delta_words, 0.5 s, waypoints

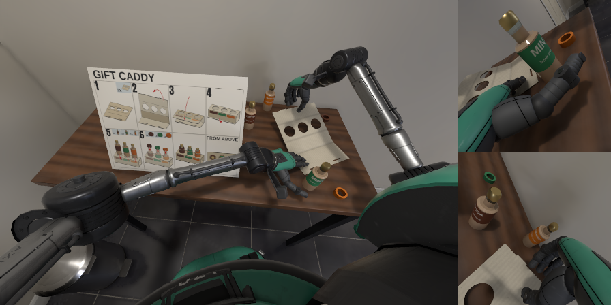R 255 379 508, 12 99 1, -51 6 86, 32, tips 15 23 125, 21 70 125, 4 71 125, -12 71 122, -28 73 109. L 198 506 282, 15 99 9, -89 17 -42, 84, tips 116 -44 45, 27 -141 101, 9 -146 109, -11 -135 108, -17 -39 55. Base. Camera 486, 3 80 60, 100 -3 0

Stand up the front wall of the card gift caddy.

R left 7 down 10 away 20 tipnear 8 cw 10 tipleft 2 open 1t500500500i500500500m500500500r500500500l500500500 L left 2 down 10 near 3 tipnear 2 tipleft 3 close 15t500500499i499501500m487512509r487505502l500500500 B500500500
